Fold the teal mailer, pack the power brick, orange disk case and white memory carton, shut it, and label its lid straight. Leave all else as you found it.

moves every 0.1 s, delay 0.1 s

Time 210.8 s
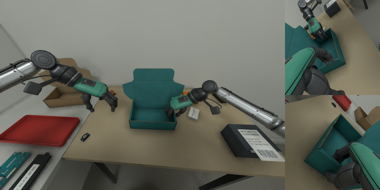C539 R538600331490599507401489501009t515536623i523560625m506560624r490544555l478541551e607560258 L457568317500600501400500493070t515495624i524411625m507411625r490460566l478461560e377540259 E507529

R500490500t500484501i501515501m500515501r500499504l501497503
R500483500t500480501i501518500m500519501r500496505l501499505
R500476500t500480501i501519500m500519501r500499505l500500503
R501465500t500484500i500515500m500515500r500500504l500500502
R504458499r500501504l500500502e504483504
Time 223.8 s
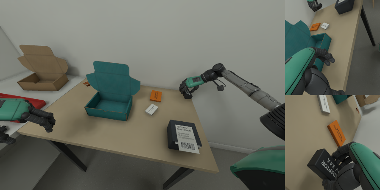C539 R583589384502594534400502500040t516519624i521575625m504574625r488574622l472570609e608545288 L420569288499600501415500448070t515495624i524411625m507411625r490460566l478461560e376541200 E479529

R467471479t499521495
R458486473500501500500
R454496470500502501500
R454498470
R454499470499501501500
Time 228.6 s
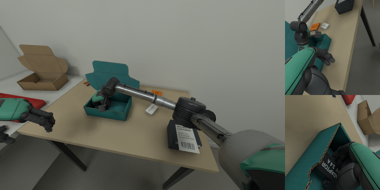C539 R447605355508594533401503514046t514515624i521576625m504576626r488576621l472572609e546562309 L420569288499600501415500448070t515495624i524411625m507411625r490460566l478461560e376541200 E479529

Ri500505500m500508500l500511500
Rt501498500m500507499
Rm500504499
hold
Rm499501500
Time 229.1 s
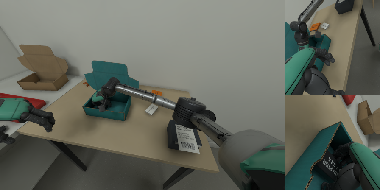C539 R447605355508594533401503514056t515512624i521582625m504584625r488582621l472584609e546562309 L420569288499600501415500448070t515495624i524411625m507411625r490460566l478461560e376541200 E479529

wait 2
R501490500t500494500i500506500m500506500r499507500l500506500
R503479499t500488500i500512500m500513500r499512500l501510498
R507467499t500484500i500516500m500520499r500517500l501513496
R511459497t500483499i500514500m500520499r500517500l501510496
R514453495t500487498i500510499m500511500r500511500
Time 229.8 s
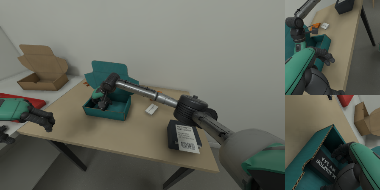C539 R448597354507594533401503514079t515501625i521593626m504597625r487593622l473592608e548559310 L420569288499600501415500448070t515495624i524411625m507411625r490460566l478461560e376541200 E479529

R518455492499500500500i500506499m500503501r500507500l499507496e516482506
R532469492i500505499r500504500l499506497e530488503
R547485492498501500500
R555496492497501501500l499504498
R557499492497501501500
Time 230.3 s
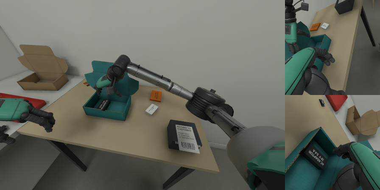C539 R463579350507594532401502514096t515488623i521606624m504607625r487607622l472603603e561553312 L420569288499600501415500448070t515495624i524411625m507411625r490460566l478461560e376541200 E479529

R557500491498501500500
R556500491498501500500
R556500492497501500500
R557500492497501500500
R557500492497501500500e549482469
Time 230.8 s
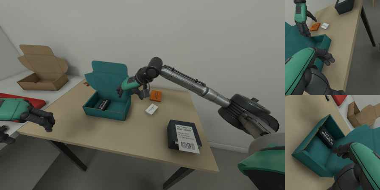C539 R492578346506596529401501516096t515488623i521606624m504607625r487607622l472604602e589553302 L420569288499600501415500448070t515495624i524411625m507411625r490460566l478461560e376541200 E479529

R556500494497501500500e546477466
R556500501497501500500
R553500510497502501500
R543500527497502501500
R531500542496502501500
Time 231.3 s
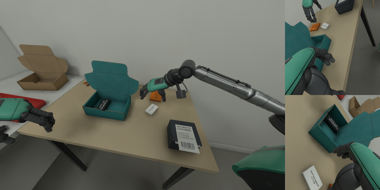C539 R521578345505597525402500518096t515488623i521606624m504607625r487607622l472604602e611542285 L420569288499600501415500448070t515495624i524411625m507411625r490460566l478461560e376541200 E479529

R518500552
R509500556497501500500
R505501556497502500500
R504502555498502501500
R504510552499502501500
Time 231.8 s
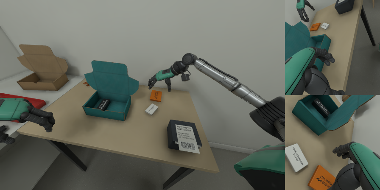C539 R531578371504598519402500520096t515488623i521606624m504607625r487607622l472604602e601547294 L420569288499600501415500448070t515495624i524411625m507411625r490460566l478461560e376541200 E479529

R504519546499501500500
R502525528
R500525510e493504503
R500517500
hold
